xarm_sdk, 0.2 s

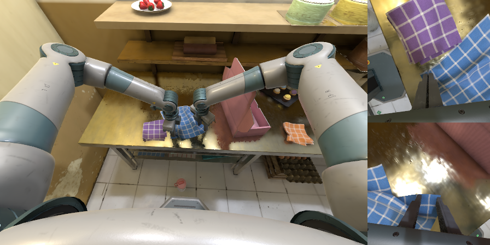R 579 -86 15, 13 -13 -98, -72 -70 0, 38. L 514 83 19, -1 0 -100, 99 -16 -1, 2. Base. Head 3 54. Camera 129 4 677, 58 3 -81, 5 -100 0
right.set_servo_cartesian([578.6, -86.2, 15.2, 179.8, -10.7, -45.7])
right.set_gripper_position(249)
left.set_servo_cartesian([513.8, 82.6, 19.4, -179.7, 0.1, 80.8])
left.set_gripper_position(12)
base.move(0.0, 0.0, 0.0)
head.move(2.9, 54.3)

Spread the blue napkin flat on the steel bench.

right.set_servo_cartesian([578.4, -86.1, 13.2, 180.1, -11.0, -45.8])
right.set_gripper_position(230)
left.set_servo_cartesian([514.1, 82.7, 19.3, -179.7, 0.1, 80.8])
left.set_gripper_position(0)
base.move(-0.1, -0.1, 0.0)
